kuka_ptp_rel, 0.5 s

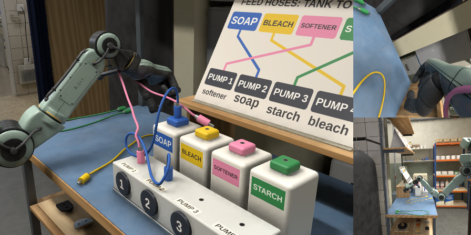R joints -51 34 102 -5 -86 -32, 532 524 111, 47 -4 -88, 29 95 11, 13, tips 22 34 129, 23 79 130, 8 52 89, -14 49 80. Torso joints 547. Base. Camera 904 -454 443, -31 89 -32, 94 33 0

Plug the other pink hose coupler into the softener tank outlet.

PTP_REL {A1 -3.61, A2 -2.24, A3 -7.49, A4 -4.75, A5 7.31, A6 5.23}
GRIP(12.9)
SET_base({forward 0.2, left 0.0, turn_left -0.05})
